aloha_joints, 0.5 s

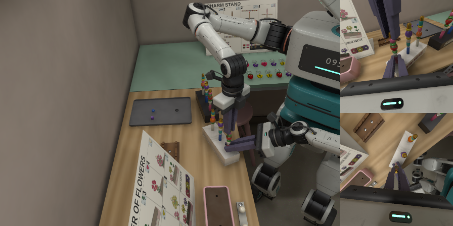R joints 120 49 -114 117 -73 81 -18, 396 -209 162, 0 0 -100, -99 17 0, 12. L joints 78 10 -112 109 4 -37 -98, 395 -207 65, 37 -80 -48, -91 -42 0, 11. Torso joints 335. Base. Camera 1020 138 864, -53 -54 -66, -66 75 -9
[1.365, 0.181, -1.952, 1.898, 0.071, -0.638, -1.706, 0.09, 2.093, 0.858, -1.988, 2.039, -1.272, 1.417, -0.318, 0.10, 0.335, 0.000, 0.000, 0.000]

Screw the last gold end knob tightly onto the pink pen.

[1.368, 0.180, -1.952, 1.900, 0.073, -0.639, -1.707, 0.07, 2.175, 0.828, -2.089, 2.043, -1.237, 1.354, 0.728, 0.05, 0.334, 0.000, 0.000, 0.000]
